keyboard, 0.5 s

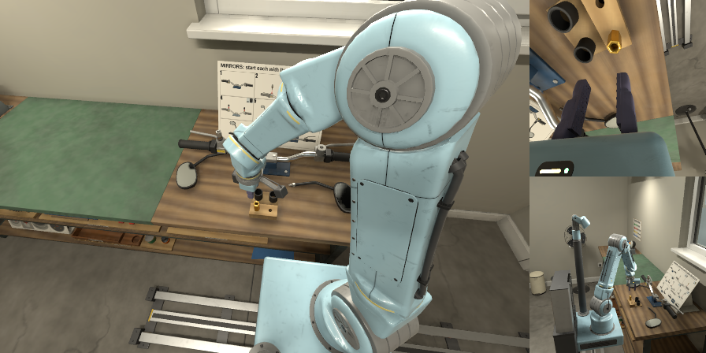R -39 525 316, 0 100 0, -30 0 -95, 33. Base. Camera 647, 0 81 58, 100 0 0

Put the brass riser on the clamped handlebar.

> d9 f20 s11 q10
